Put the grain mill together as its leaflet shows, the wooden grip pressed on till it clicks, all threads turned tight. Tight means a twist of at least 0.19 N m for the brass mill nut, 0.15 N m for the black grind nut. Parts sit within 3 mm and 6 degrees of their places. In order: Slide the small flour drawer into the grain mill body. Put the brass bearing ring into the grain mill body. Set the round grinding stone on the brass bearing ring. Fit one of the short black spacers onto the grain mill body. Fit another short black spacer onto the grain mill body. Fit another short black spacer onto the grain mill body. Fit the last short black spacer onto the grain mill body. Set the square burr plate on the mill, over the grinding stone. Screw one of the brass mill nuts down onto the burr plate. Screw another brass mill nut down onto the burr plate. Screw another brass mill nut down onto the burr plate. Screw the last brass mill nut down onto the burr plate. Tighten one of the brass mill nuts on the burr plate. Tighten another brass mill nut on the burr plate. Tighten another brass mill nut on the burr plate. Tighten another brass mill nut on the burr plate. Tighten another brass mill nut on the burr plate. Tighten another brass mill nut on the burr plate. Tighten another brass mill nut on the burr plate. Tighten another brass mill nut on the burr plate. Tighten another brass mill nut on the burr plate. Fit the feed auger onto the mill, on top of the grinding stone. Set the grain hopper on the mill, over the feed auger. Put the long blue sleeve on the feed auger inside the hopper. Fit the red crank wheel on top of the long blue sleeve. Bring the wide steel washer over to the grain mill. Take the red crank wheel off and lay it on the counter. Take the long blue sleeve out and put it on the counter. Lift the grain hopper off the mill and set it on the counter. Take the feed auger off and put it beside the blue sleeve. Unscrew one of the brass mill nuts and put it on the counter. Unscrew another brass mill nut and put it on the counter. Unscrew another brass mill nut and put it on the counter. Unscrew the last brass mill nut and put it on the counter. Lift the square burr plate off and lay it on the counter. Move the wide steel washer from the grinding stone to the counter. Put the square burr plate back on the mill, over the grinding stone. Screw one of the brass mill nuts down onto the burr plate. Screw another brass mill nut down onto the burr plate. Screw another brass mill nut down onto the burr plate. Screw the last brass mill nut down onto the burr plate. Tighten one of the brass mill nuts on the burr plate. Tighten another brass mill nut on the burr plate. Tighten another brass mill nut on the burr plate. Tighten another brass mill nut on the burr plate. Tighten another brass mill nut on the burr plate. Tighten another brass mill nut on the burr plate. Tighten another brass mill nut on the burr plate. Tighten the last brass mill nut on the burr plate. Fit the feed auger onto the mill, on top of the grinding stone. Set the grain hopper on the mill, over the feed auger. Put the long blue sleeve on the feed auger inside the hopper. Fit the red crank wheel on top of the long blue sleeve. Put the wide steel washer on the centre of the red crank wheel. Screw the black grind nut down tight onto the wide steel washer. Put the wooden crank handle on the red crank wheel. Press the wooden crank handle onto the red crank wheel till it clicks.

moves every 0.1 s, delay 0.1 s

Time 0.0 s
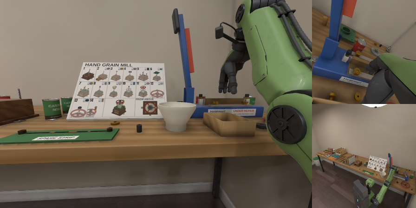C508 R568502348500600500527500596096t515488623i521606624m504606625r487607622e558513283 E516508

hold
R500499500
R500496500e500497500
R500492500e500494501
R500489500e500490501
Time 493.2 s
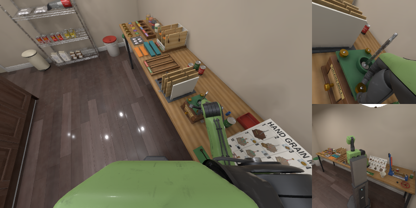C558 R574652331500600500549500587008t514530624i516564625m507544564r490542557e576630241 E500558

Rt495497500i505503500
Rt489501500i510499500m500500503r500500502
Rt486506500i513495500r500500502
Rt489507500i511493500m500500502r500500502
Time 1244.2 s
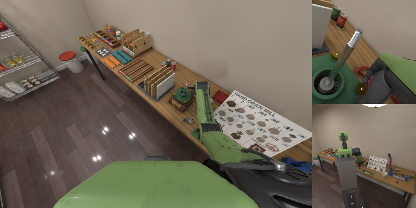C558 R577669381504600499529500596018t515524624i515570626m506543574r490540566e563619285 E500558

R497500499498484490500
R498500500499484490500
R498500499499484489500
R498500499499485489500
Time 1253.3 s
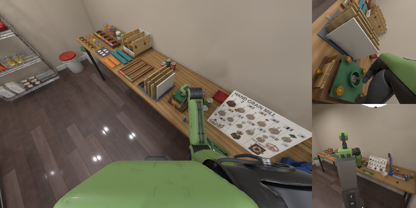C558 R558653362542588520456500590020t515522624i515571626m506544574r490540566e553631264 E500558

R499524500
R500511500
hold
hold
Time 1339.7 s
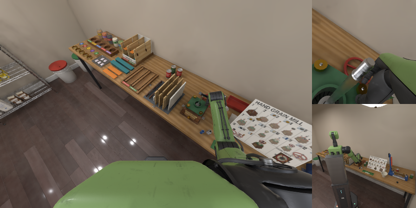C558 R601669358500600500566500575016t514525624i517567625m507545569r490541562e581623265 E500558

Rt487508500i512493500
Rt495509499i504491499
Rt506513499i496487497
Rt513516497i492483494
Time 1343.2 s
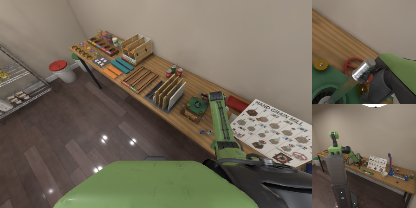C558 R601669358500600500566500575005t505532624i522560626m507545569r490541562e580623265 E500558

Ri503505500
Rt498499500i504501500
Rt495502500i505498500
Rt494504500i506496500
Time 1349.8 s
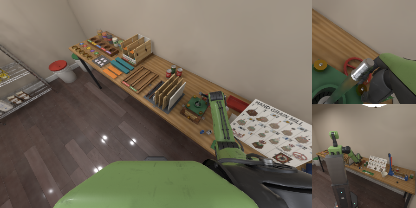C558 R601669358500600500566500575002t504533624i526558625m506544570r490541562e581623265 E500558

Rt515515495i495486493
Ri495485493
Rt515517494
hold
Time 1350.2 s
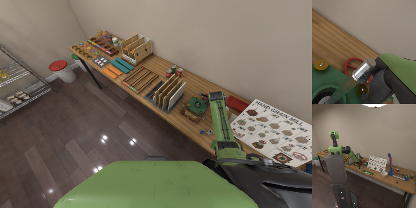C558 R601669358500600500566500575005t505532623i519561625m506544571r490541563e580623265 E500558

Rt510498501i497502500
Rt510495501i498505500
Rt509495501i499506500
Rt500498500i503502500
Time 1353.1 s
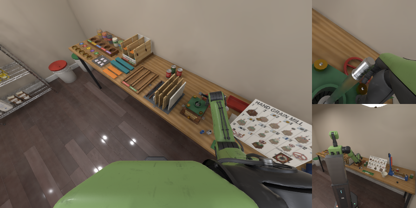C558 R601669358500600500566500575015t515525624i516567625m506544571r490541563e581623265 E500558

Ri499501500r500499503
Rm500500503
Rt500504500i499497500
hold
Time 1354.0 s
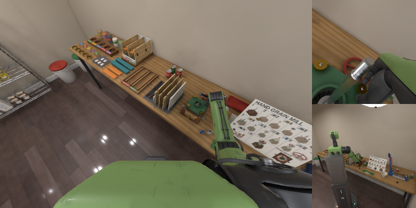C558 R601669358500600500566500575012t515527624i515564625m506544574r490540566e581623265 E500558

Rt501513497i502489497m500500497r500500497
Rt501515496i502486496
Rm500500497r500500497
Rt501514496i502486495m500500497r500500497
Rt501515496m500500497
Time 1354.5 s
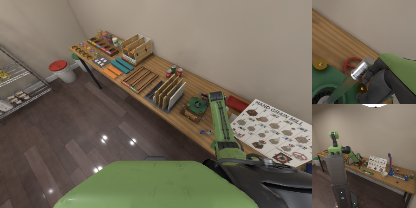C558 R601669358500600500566500575009t515529624i515563625m506544571r490540563e581623265 E500558

Rm500500497r500500497
Rm500500497r500501497
Rt501516495i502486495m500500497
Ri503485495m500500497r500501498
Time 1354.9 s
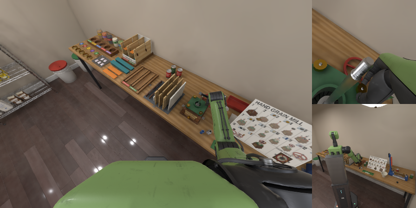C558 R601669358500600500566500575009t515530624i515563625m507544567r490540559e581623265 E500558

hold
Rm500501498r500501498
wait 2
Rm500500499r499501500
hold
R499500501
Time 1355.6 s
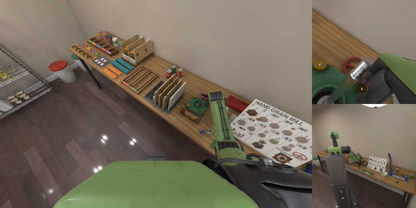C558 R601669358500600500566500575009t516530624i516563625m507545563r489543556e581623265 E500558

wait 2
Ri502486495m500500501r500500501
Rt500500499i500500499m500500502
Rt499495500i500505500m500500503r500499502
Rt495496500i504504500r500499502
Rt490500500i510500500m500500502r500499503
Rt486505500i513495500m500500502
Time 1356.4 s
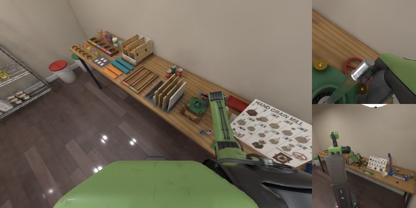C558 R601669358500600500566500575015t514526624i517566625m507545565r489542558e580623265 E500558

Rt488507500i511493500
Rt496509500i504492499m500500502r500500501
Rt507513499i496488497r500500501
Rt513516498i491484495
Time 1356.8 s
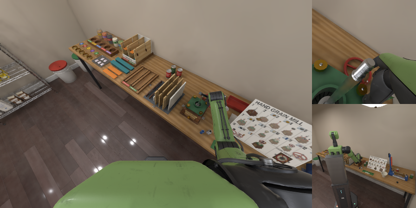C558 R601669358500600500566500575005t500532624i531560625m507545567r489542560e580623265 E500558

Rt516511499r500500501
Rt515511498i494488496
Rt515512497
Rt514513496i494487494m500500501
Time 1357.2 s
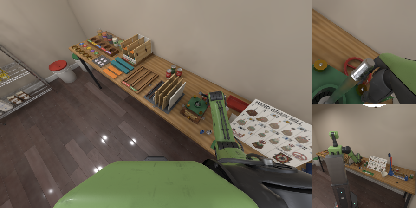C558 R601669358500600500566500575003t504533625i527557625m507545568r489542561e580623265 E500558

Rt514514495i493487493
Rt514515494i493486493
Rt515516494
R500499500500500500500t515518494i496485494r500500501
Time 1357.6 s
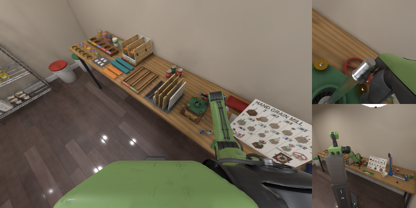C558 R601669358500600500566500575005t506532624i522560625m507545569r489542562e580623265 E500558

hold
Rt511499500i496503500
Rt511497500i498504500
Rt510496500i498506500
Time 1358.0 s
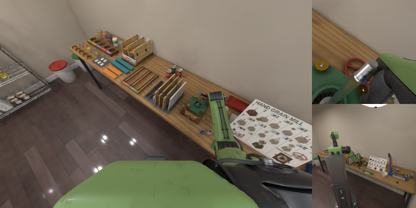C558 R601669358500600500565500576009t507529624i516562625m507545569r489542562e580623265 E500558

Rt501497500i502503500
Rt493499500i508501500
Rt486503500i513497500
Rt485507500i513493500
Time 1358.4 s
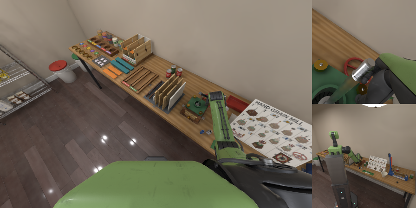C558 R601669358500600500566500575016t514525624i518567625m507545569r489542562e580623265 E500558

Rt491509500i508492499
Rt502512500i500489498
Rt511515498i493485495
Rt514517497i491484494
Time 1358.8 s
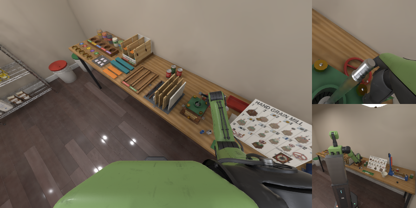C558 R601669358500600500566500575003t501534624i530558624m507545569r489542562e580623265 E500558

Rt515511498i493488496
Ri493488495
Rt515512496
Rt514514495i493487493
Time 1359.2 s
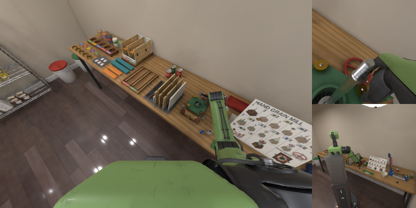C558 R601669358500600500566500575003t505533625i527557625m507545569r489542562e581623265 E500558

Rt515516494
Ri494486493
Rt515518494i496486494
Ri497485494
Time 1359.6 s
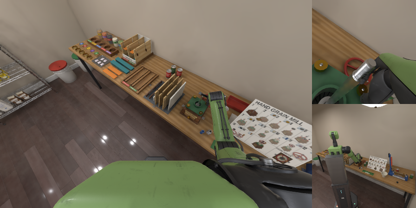C558 R601669358500600500566500575006t506531624i520560625m507545569r489542562e580623265 E500558

Rt515519494
Rt511514496i499488496
Rt511504499i498498499
Rt511496500i497506500
Rt511496500i498506500
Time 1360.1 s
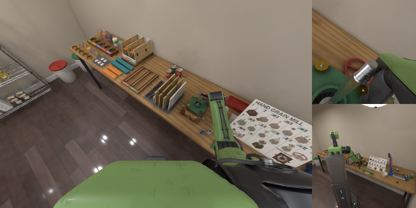C558 R601669358500600500565500576009t506529623i517561625m507545569r489542562e580623265 E500558

Ri500504500
Rt500498500
Ri501501500
Rt500501500
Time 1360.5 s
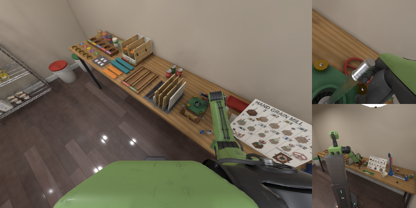C558 R601669358500600500566500575016t516525624i516568625m507545569r489542562e580623265 E500558

Rt500501500i499500500m500500502r500499501
Rt499500501r501499503
Rr501499503
Rt499497501i500503501m499500502
R500499500r500500501
Ri500502500
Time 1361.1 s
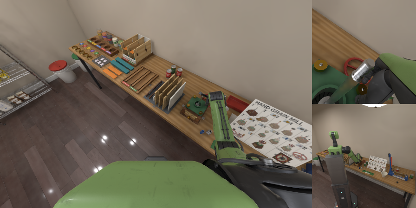C558 R601669358500600500566500575018t515524625i515570626m506545572r490540566e580623265 E500558

R500497500m500500501
R500492500500501500500
R500481500500503500500m500499501
R499469500500505500500
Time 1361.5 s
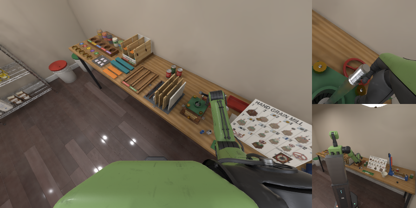C558 R601667358500600500567500574020t515523625i515571625m506544573r490540566e581623265 E500558

R499457501500506500500m500499501
R499450501500507500500
R499448500499507500500
R495450500499505500500
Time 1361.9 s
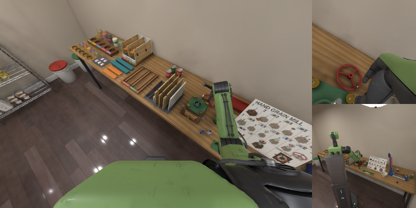C558 R601648358500600501573500568019t515523625i515571625m506543574r490540566e583621269 E500558

R484455500499499500500
R472464499499493500500
R462478498499488501500
R457488498499484501500
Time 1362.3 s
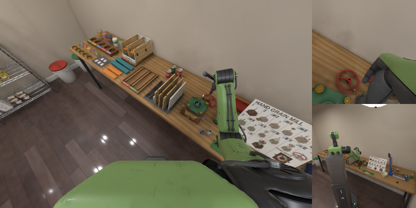C558 R593631358500600500571501571019t515523625i515571625m506543574r490540566e582618275 E500558

R456492497499482500500
R457492496500482500500
R458493494500483500500
R462501494500484500500
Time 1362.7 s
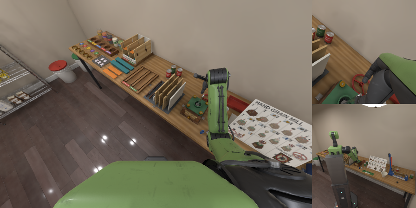C558 R575627356500600499550501586019t515523625i515571625m506543574r490540566e573621276 E500558

R471519495501486500500
R481537497501490500500
R491548498500494500500
R497550500500496500500
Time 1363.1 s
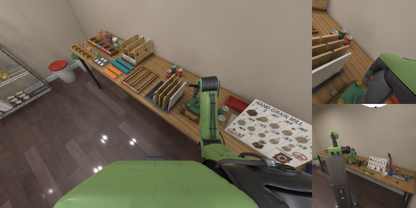C558 R565637354500600500534500594019t515523625i515571625m506543574r490540566e565627270 E500558

R499549500501497500500
R499545499501497500500
R499536499500498500500
R500525500500499500500
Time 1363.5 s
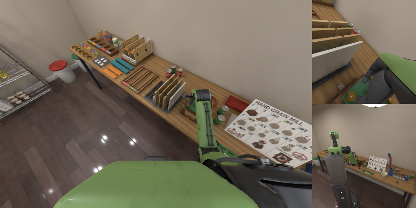C558 R565657354500600500529500596019t515523625i515571625m506543574r490540566e563631261 E500558

R500512500
R500504500
hold
hold
R500508500500499500500
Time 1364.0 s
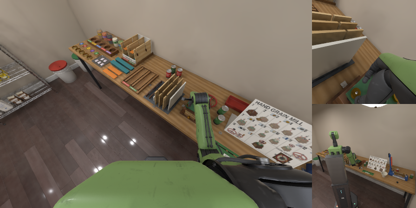C558 R565662354500600500529500596019t515523625i515571625m506543574r490540566e563631259 E500558

R500517500
R500519499
R500514499500499500500
R500508500
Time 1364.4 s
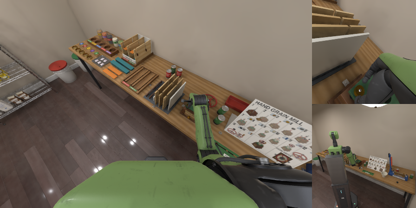C558 R565667354500600500528500596019t515523625i515571625m506543574r490540566e562632258 E500558

hold
hold
hold
Rt500506500i500495500
hold
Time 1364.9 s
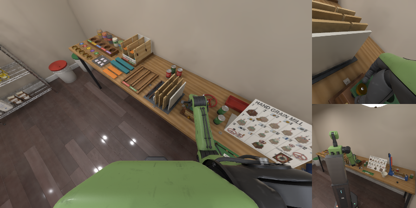C558 R565669354500600500527500596019t515523625i515570625m506543574r490540566e562632257 E500558

Rt500506500i500495500
Rt500505500i500495500
Rt500501500i500495500
Ri500495500
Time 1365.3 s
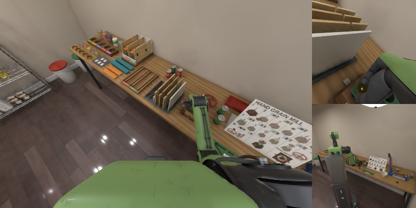C558 R565669354500600500527500596010t515528625i515564626m506543574r490540566e562632257 E500558

Rt500508498i501494498
Rt501515496i502489496m500500497r500500497
Rt502520493i503484494
Rt501519494m500500497r500500497
Rm500500497r500500497
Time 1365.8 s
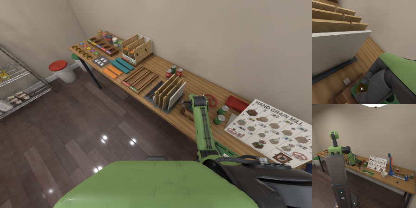C558 R565669354500600500527500596008t516531624i516563625m506543571r490540563e562632257 E500558

Rm500500497
Rm500500497r500500497
hold
Rm500500497r500501497
hold
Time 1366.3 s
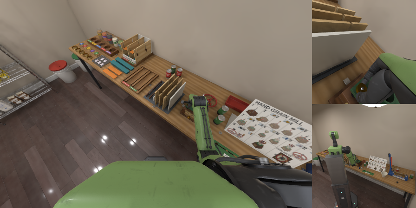C558 R565669354500600500527500596008t516530624i516563625m506544568r490541560e562632257 E500558

hold
Rm500500497r500501498
hold
hold
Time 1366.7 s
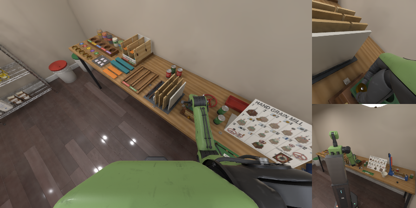C558 R565669354500600500527500596008t516530624i516563625m506544564r490542557e562632257 E500558

Rt501509497i501491497m500500502r500499502
Rt500496500i500504500m500500504r500499503
Rt498495500i501505500m500500505r500499504
Rt493498500i506503500
Rt488502500i511498500m500500503r500500502
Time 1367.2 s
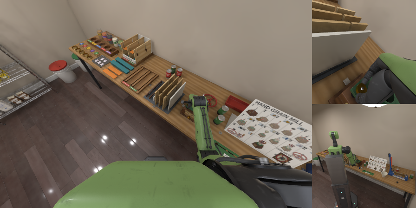C558 R565669354500600500527500596012t515527624i516566625m506543567r490541559e562632257 E500558

Rt486506500i513494500r500500502
Rt491508500i509493500
Rt500511500i501490499m500500501
Rt510515498i494486496m500500501r500500501
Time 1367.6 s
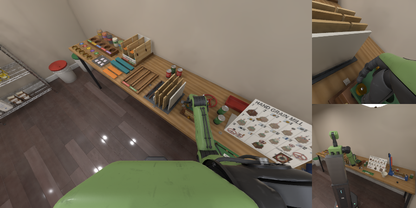C558 R565669354500600500527500596007t501531625i530562625m506543570r490541562e562632257 E500558

Rt514516497i492483494
Rt515511498i493487495m500500501
Rt515511498
Rt515512497i493487494m500500501r500500501
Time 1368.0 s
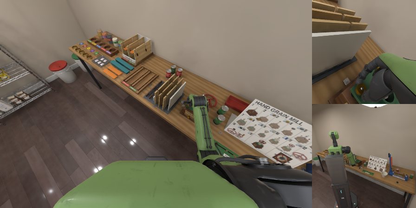C558 R565669354500600500527500596000t504535625i528558625m506543571r490541562e562632257 E500558

Rt515513496i493487494
Rt515514495i493486493
Rt515516494i493486493
Rt516517494
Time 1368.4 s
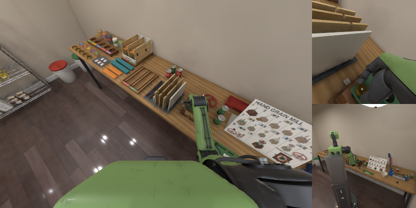C558 R565669354500600500527500596004t505533624i522560625m506543572r490541563e562632257 E500558

Ri496484494
hold
Rt511498500i497502500
Rt511496500i499505500
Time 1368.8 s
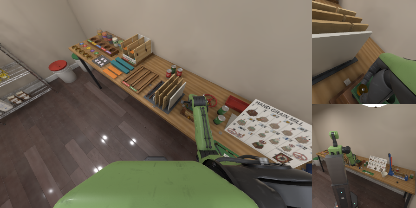C558 R565669354500600500527500596008t508530624i515563625m506543572r490541563e562632257 E500558

Rt509495500i500505500
Rt500498500i504503500
Rt490501500i510499500
Rt485505500i514495500
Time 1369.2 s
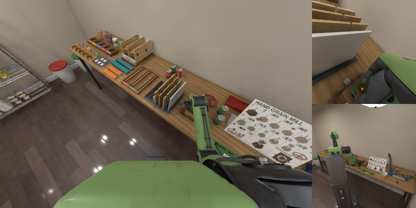C558 R565669354500600500527500596014t513526624i520567625m506543572r490541563e562632257 E500558

Rt486507500i512493500
Rt495509500i504492499
Rt506513499i496487497
Rt513517498i491483495
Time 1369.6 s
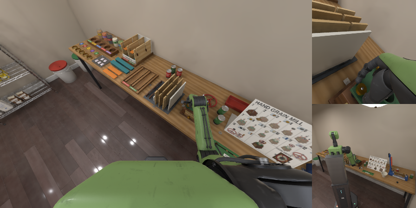C558 R565669354500600500527500596001t502535625i530558625m506543572r490541563e562632257 E500558

Rt516512498i493486495
Ri493487495
hold
Rt513514496i493486494
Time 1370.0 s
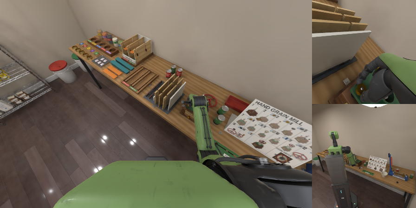C558 R565669354500600500527500596003t506533625i527558626m506543572r490541563e562632258 E500558

Rt514515495i494486493
Rt514516494i494485493
Rt514518494i495485493
Rt514518493
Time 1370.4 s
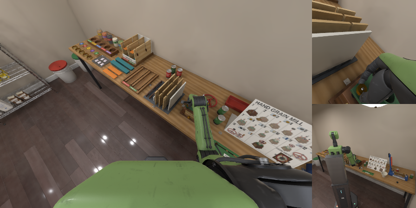C558 R565669354500600500527500596005t507532624i522561625m506543572r490541563e562632257 E500558

Rt514519494i498483494
Rt510518494i499483494
Rt509510497i498491496
Rt510499500i497501499
Rt510495501i497506500
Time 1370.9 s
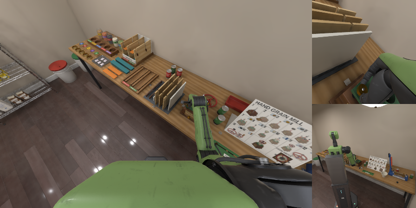C558 R564669354500600500527500596008t507530624i517562625m506543572r490541563e562632257 E500558

hold
Rt503498500i500503500
Rt500499500i501501500
hold
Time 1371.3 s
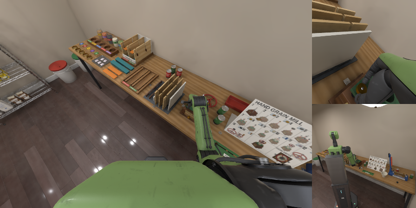C558 R565669354500600500527500596015t517526625i515568625m506543572r490541563e562632258 E500558

Ri499500500
Rt499500500i499500500m500500502r500499502
Rr500499503
Rt499499500i500501500m500500502
Rt499497500i500503500
